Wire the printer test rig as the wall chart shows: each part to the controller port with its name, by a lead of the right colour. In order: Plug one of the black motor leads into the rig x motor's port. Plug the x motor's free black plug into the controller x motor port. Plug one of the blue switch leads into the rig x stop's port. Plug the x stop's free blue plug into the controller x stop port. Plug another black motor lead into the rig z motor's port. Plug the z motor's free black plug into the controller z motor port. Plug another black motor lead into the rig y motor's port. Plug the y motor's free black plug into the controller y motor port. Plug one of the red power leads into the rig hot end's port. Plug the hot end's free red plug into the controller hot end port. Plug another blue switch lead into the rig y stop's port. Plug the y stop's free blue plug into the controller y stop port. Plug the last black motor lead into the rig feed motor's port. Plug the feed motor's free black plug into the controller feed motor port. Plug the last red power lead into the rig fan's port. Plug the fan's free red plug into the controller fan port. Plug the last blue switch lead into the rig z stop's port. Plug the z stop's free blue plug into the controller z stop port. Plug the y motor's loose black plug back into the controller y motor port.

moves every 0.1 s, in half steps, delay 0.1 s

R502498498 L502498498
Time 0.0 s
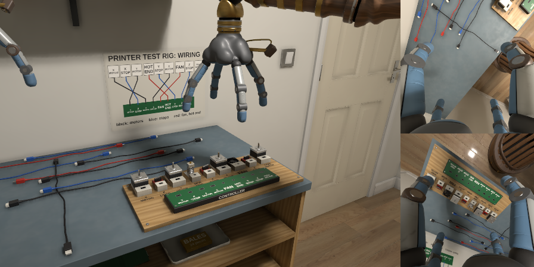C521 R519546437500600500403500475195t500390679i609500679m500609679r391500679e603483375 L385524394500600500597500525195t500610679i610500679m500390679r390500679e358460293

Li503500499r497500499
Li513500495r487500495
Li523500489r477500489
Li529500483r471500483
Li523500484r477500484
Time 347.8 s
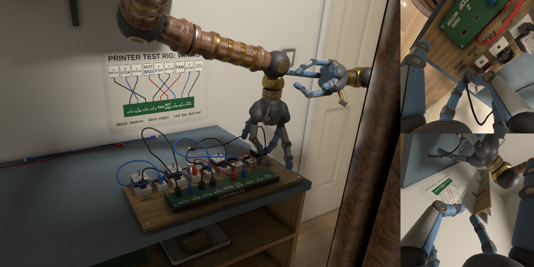C521 R594544513401500486500400500023t500479678i646500657m500522679r355500659e686528421 L557595469498600504411500455007t500512678i617500677m500485679r383500677e467494425

Le506500502
hold
hold
hold
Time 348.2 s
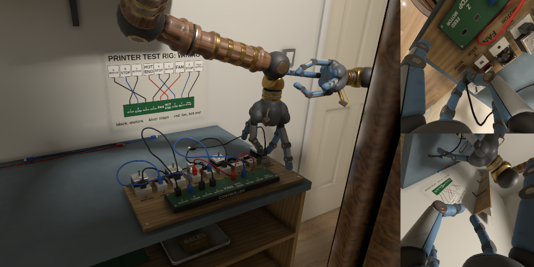C521 R594544513401500486500400500023t500479678i646500657m500522679r355500659e686528421 L557595469499600504411501455007t500512678i617500677m500485679r383500677e467493425

L500510498
L500512498
L500514496
L500514496
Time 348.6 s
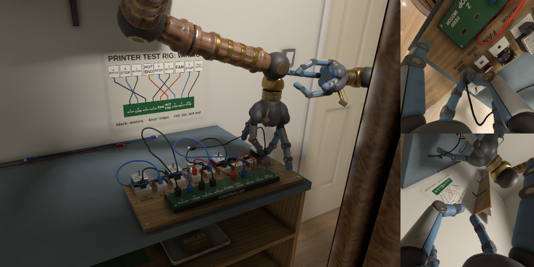C521 R594544512401500486500400500023t500479678i646500657m500522679r355500659e686528421 L557596469498600504411500455007t500512678i617500677m500485679r383500677e467494425

hold
L500508496
hold
hold
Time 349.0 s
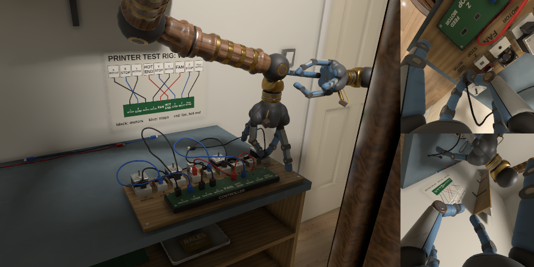C521 R594544512401500486500400500023t500479678i646500657m500522679r355500659e686528421 L557597469498600504411501455007t500512678i617500677m501485679r383500677e467494425

Lt500482487i495500501m500533477r507500502
Lt500512499i497500500m500492501r506500501
Li496500500r506500501
L498506496t500512499i495500501m500492501r506500501
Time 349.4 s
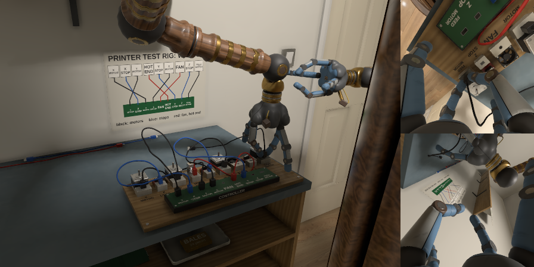C521 R594544513401500486500400500023t500479678i646500657m500522679r355500659e686528421 L557597469499600504411501455013t500517677i613500678m500485678r390500678e468494425

Lt500508501i493500502m500491500r507500501
Lt500501501i492500502m500490501r508500501
Lt500497501i493500501m500489502r507500501
Lt500496501i494500500m500492504r508500501
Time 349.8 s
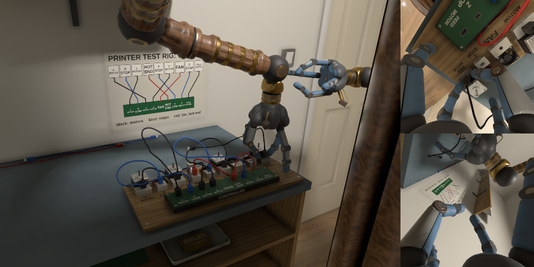C521 R594544513401500486500400500023t500479678i646500657m500522679r355500659e686528421 L557598468499600504411500455032t500526678i605500680m501475679r398500679e468495425

Lt500498501i494500500m500500501r507500500
Lt500500501i494500500m500505499r507500500
Lt500501500i493500500r506500500
Li493500500r507500499
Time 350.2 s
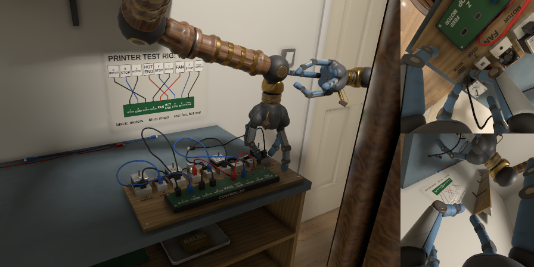C521 R594544513401500486500400500023t500479678i646500657m500522679r355500659e686528421 L557598469498600504411500455031t500523679i597500680m501473680r407500680e468495425

L500494498t500501500i493500500r507500499
L500480498i493500499r506500499
L498464496i493500499
L498448498498500500500
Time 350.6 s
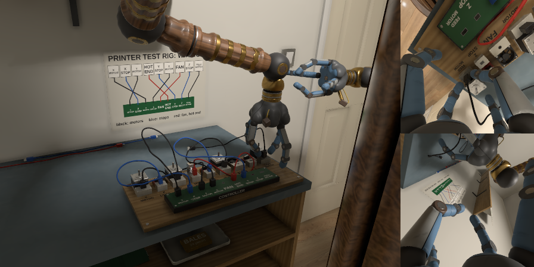C521 R594544513401500486500400500023t500479678i646500657m500522679r355500659e686528421 L557595469499600504411501455030t500524679i588500679m501475679r415500679e467494425

L498438498496500498500e494466510
L498436498496500498500
L498438500494500498500
L498442500
